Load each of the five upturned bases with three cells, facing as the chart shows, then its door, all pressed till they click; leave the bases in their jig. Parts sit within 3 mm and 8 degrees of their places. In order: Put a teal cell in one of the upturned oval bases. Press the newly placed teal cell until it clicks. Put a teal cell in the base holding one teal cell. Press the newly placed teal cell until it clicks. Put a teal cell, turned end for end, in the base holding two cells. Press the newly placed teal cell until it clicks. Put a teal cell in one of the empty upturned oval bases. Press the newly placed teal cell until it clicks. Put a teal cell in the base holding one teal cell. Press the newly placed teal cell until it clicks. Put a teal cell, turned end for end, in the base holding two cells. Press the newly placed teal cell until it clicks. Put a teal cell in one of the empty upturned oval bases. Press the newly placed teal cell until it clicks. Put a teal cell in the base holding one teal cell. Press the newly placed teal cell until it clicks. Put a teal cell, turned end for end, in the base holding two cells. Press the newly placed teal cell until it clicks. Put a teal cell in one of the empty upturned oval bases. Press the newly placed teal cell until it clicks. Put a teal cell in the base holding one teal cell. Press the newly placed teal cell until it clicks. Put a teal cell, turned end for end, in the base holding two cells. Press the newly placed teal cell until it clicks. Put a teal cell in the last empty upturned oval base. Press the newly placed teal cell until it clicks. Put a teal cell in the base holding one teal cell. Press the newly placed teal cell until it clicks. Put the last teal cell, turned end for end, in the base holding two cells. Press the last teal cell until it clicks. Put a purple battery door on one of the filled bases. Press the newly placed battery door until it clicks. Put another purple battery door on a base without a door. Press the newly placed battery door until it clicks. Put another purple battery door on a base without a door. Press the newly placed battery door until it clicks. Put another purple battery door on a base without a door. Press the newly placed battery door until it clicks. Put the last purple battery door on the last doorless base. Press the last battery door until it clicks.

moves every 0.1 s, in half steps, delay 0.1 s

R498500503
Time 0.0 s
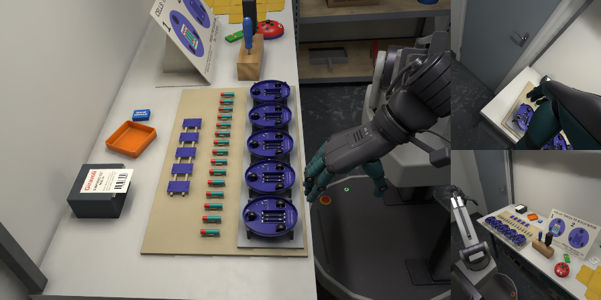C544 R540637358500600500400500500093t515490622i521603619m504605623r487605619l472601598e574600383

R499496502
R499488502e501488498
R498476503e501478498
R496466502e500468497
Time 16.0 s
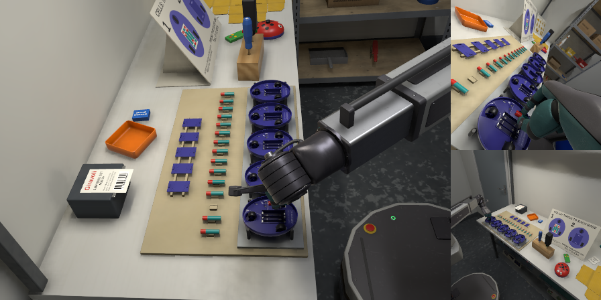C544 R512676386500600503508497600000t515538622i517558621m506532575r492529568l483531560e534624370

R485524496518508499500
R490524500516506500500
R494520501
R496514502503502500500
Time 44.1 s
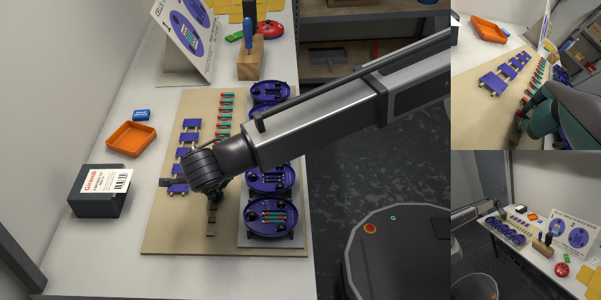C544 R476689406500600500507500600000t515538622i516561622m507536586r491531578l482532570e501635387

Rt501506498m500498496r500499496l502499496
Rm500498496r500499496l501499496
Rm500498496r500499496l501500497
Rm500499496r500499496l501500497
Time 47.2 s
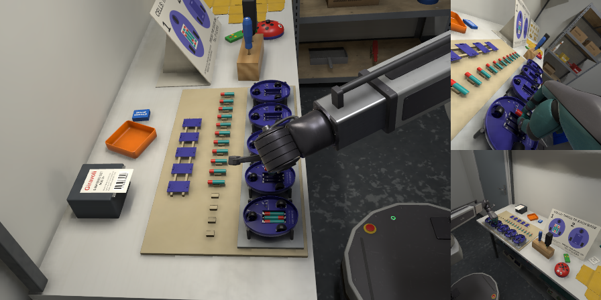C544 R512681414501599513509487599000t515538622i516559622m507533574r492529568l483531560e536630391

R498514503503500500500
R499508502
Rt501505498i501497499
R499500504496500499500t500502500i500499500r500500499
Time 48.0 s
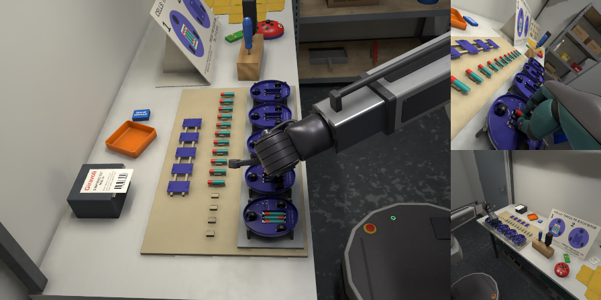C544 R512682414500600505510495599000t515537622i516561622m507533574r492529569l483530560e536629394

R498494503487502500500t500497500i500503500l501500500
R498490496486506502500
R499486489483510502500t500494500i499506501m500500505r500500503l500500504
R500490484483512502500t500493500i499506501m500502508l499501508
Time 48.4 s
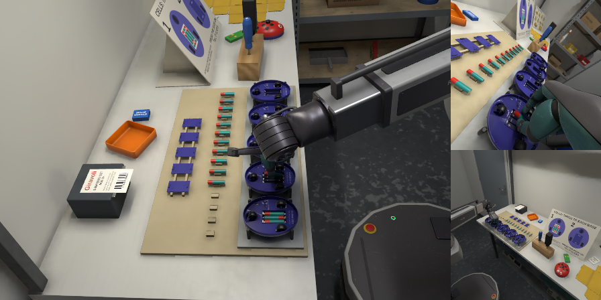C544 R512680413499600494514506599000t515533622i516564622m507533575r492529569l483530560e536625397

R498496483486512502500t500494500i499505501m500502506r500501503
R497500490m500503505r499501503l500501505
R498504499497502500500i499500500m500501503r499501503l500501505
R499510502i500499500m500501503r499501503l500501502
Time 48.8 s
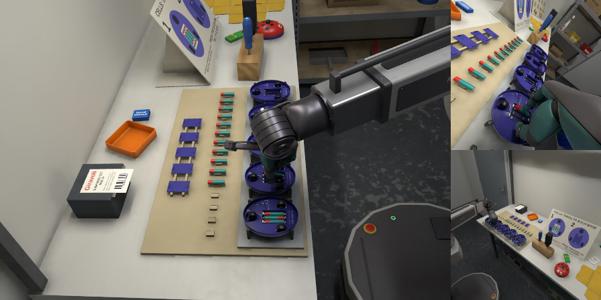C544 R512680410498599488519512597010t515528622i515569623m507535583r492530575l482531568e535624397

R499516502m500501503r500501503l501501502
R500518503r500501502l501501502
R500520503i500499500m500500502
R499518502
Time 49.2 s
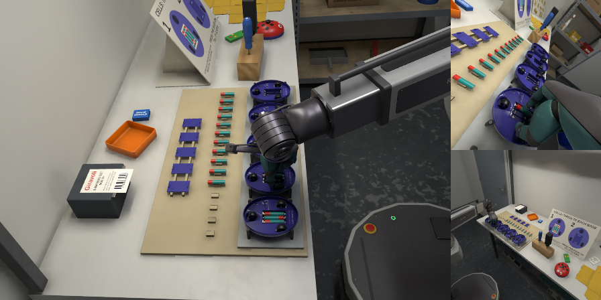C544 R512682410497599489519511597009t515527622i515566623m507536586r491531578l482532570e535626397

hold
R498502499i499503500
R498490499t500498500i500505500
R499480502i500505500
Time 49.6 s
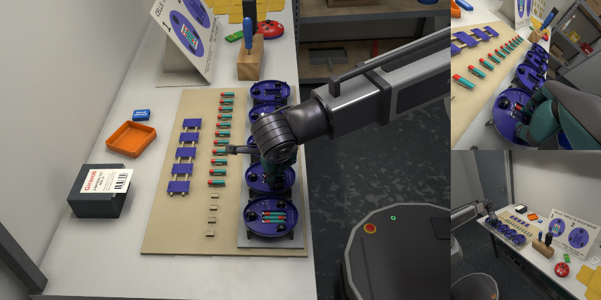C544 R512681410498599488519512597011t515526622i515569623m507536586r491531578l482532570e535625397

R500478503i500502500
hold
R498496503
hold
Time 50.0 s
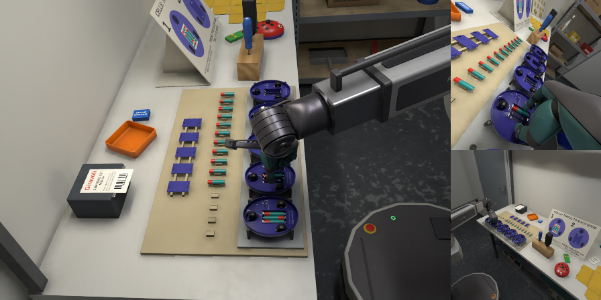C544 R512679410498599488519512597013t515526622i515570623m507536586r491531578l482532570e535623397

hold
R496492502500482500500t500502500i500501500
R492484504500462500500t500503500i500498500
R484482505503444500500
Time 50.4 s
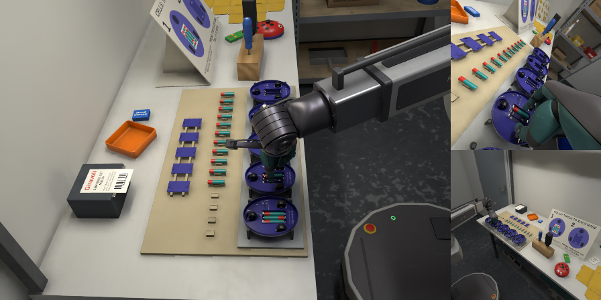C544 R511676410500599488500512599010t515528622i515570623m507536586r491531578l482532570e537621398

R475484506503428500500
R468488508502418501500i500498500
R463492509503412502500t500504499m500500499r500500499l501500499
R460496509502410504500t500500501i500501500m499500500r499500500l500500501
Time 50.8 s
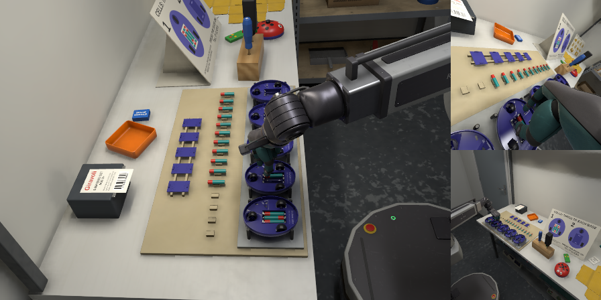C544 R505674411506600492448510585008t515529622i515568623m507536586r491531578l482532570e543619403

R460498509502410504500t500499500i500501500r499500500l500500501
R459500511501410506500t500503499i500497500m500500499r500500499l501500500
R457504510499410504500t500499500i500501500m500500501r501500500l501501500
R457506510499410504500t500499500i500501500
